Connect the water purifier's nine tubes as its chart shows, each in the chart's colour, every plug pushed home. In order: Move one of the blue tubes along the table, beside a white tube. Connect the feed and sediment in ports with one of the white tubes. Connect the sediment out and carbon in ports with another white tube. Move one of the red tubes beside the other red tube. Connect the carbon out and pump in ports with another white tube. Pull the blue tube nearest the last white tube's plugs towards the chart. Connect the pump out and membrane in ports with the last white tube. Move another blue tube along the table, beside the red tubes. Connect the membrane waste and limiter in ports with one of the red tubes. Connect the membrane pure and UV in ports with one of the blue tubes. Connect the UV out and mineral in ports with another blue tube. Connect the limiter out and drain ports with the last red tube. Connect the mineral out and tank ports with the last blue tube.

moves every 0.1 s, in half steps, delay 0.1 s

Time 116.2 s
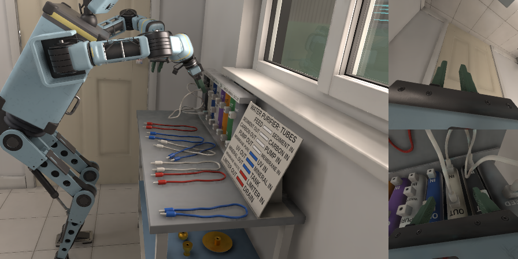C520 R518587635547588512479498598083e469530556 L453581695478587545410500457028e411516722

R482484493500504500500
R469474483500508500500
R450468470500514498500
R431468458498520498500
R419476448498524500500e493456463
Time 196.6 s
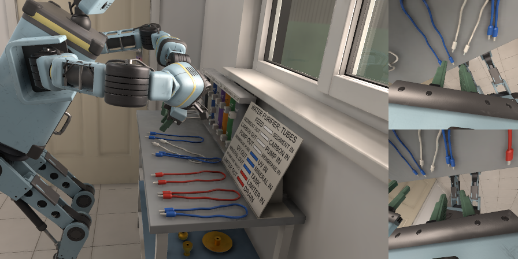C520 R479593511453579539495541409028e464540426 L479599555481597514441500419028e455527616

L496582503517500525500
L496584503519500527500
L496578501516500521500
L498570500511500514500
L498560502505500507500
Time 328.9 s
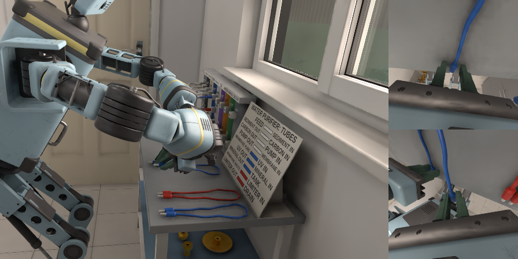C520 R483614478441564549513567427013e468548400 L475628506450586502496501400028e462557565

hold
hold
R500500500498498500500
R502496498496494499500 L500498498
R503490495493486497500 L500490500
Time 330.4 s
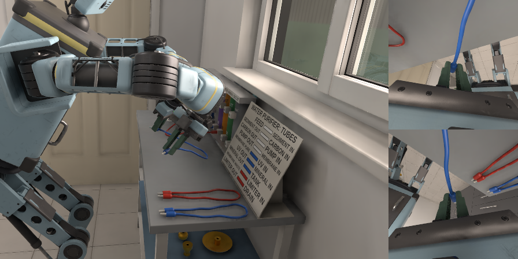C520 R486599472447581476578535448013e480532421 L470606539458587527445500416013e462537592

R510464486490446477500 L497450574500556500500e479436540
R508464488494446477500 L499450573502556500500e474426537
R508466488496446476500 L499450571502556500500
R509468494498446478500 L498452569500554500500e470472560
R512478512501446482500 L504460566500552500500
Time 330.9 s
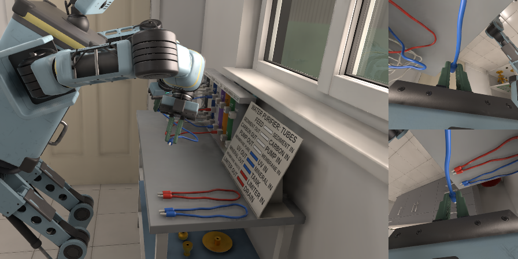C520 R488590468486586451599512493013e479521424 L470593559478587545410500456013e456522604

R514488532503448485500 L509468559500550500500
R518500556503450491500 L515478550502546500500
R521510573502450498500e518496556 L520486541502542500500
R524518587502450500500e520500565 L523492538500540500500
R525520591502450500500e518506568 L523494536500540500500
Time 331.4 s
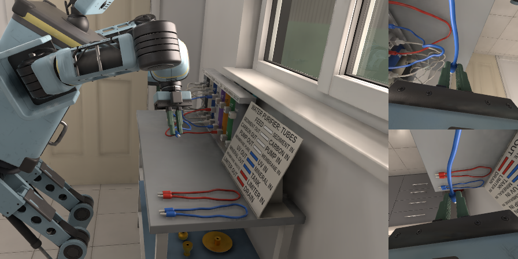C520 R493588479520587454591500541013e480518431 L473585574500586550400500499013e449518617

R523520591500450500500e516510566 L523494536500540500500
R523520591500450500500e511506563 L525494534500540498500
R523520593502450502500 L523494536500540498500
R523520593502450502500 L523494536502540500500
R525520591502450500500 L523494536502540500500
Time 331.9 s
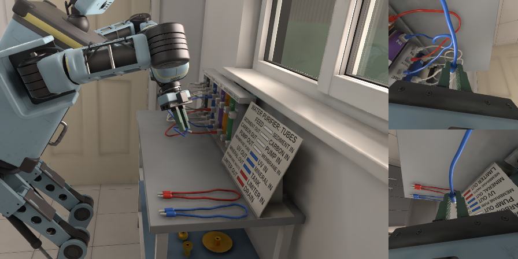C520 R499593504538587469563500578013e484520449 L479583584518587546407500536013e442518628

R525520591500450500500 L523494536500540500500
R523520591500450502500 L523494538500540500500
R523518591500450502500 L523494538500540498500e451502543
R526520589502452502500 L523492538500540498500e449504542
R530524584502454500500 L523492536500540500500
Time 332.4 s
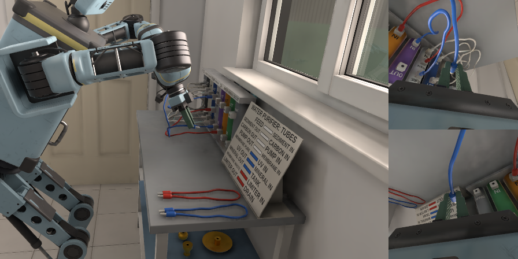C520 R506598529547587489521501598013e486525462 L486582594534587537427500568013e430519640

R534532573502462500500 L521494539500540500500
R541538560502470500500 L521494539500538500500
R549550546502480500500 L523492538500540498500
R553556535502486502500 L523492536502540498500
R552552527502490502500 L519494535502536500500
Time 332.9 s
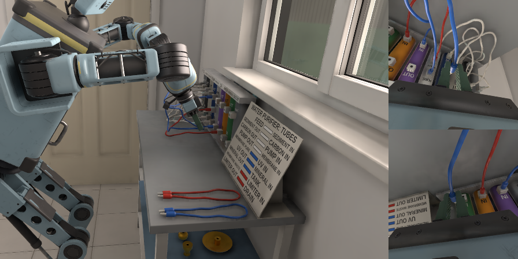C520 R516608547548587506489499599013e486534472 L492580604545587521457500590013e417524650

R544542520502492500500 L516496530500528500500
R531530513 L512498520500520500500
R518518507502498500500 L506498511500514500500
R509510503500498500500 L503498504
hold
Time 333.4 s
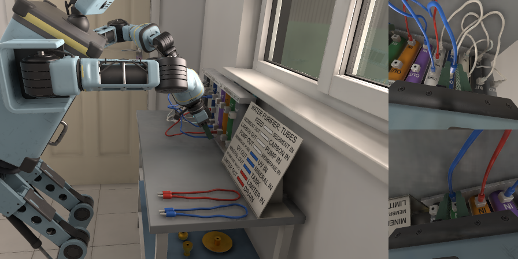C520 R526618553547588510482498598013e486543477 L496579610549586510480500598013e410527654

hold
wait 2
R502498500
R510498500502500498500
R520498500502498498500
R520500500
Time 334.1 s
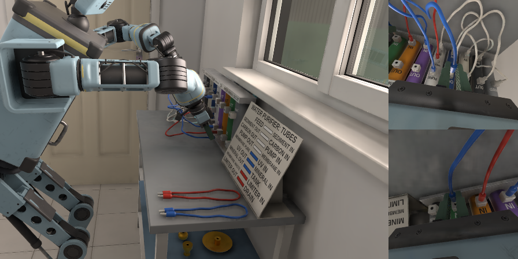C520 R528618553548587511482498598013e486543477 L496579610549586510480500598013e410527654

R519500503
R521500504
R525498506
R530496507
R532496506
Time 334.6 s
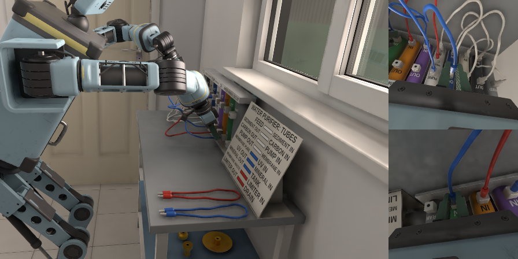C520 R533618553547588511481498598013e485545478 L496579610549586510480500598013e410527654

R529496505501500496500 L502502502
hold
R510498500
R502498498
R500498498
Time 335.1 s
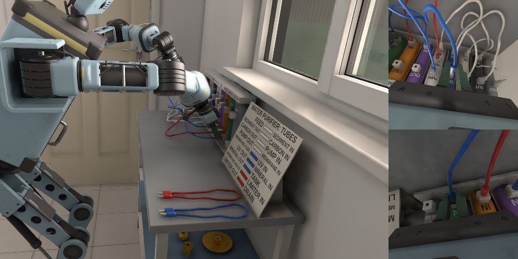C520 R534618554547588511481498598013e485546480 L496579610549586510480500598013e410528654

hold
hold
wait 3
R500498498500500498515
hold
R498498500500500500500
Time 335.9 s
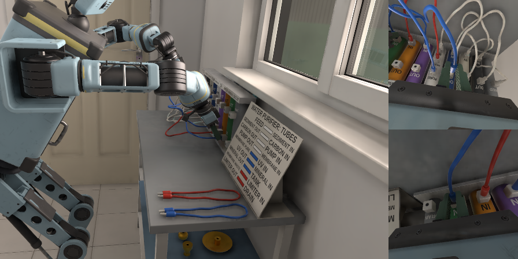C520 R535618554548587511481498598018e485545479 L496579611549586510480500598013e410528654

hold
hold
R496494499 L503502491
R489484496500502500500 L505502483
R477470488500504500500 L508504468500496500500e528484485
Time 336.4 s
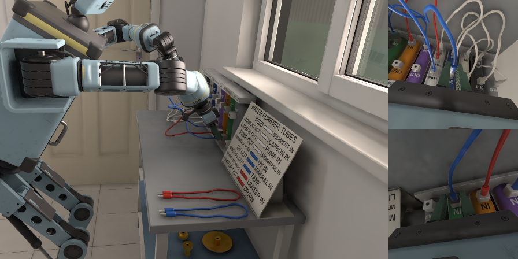C520 R534618554548587511481498598028e485545479 L496579610549586510480500598013e410527654

R464458478500508500500 L512504455500494500500
R449444465500516500500e504444467 L518506442502494500500
R436436451498522500500e501434463 L521510435500494500500
R431434445498528498500 L521510435500494498500
R429436444500538500500 L524508443500494498500
